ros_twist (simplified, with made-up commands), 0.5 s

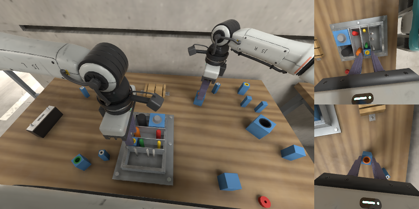R 561 -155 64, 0 0 -100, 96 -29 0, 39. L 313 107 102, 0 0 -100, -100 -1 0, 33. Base. Head 5 52. Camera 145 7 486, 62 6 -78, 10 -100 0

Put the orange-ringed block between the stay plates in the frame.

right_twist: {linear: {x: -0.073, y: 0.088, z: 0.147}, angular: {x: 0.00, y: 0.01, z: 0.16}}
right_gripper: {position: 0.029}
left_twist: {linear: {x: 0.174, y: 0.139, z: 0.021}, angular: {x: -0.01, y: 0.00, z: 0.47}}
left_gripper: {position: 0.046}
cmd_vel: {linear: {x: 0.000, y: 0.000}, angular: {z: 0.000}}
head: {pan: 0.00, tilt: 0.00}
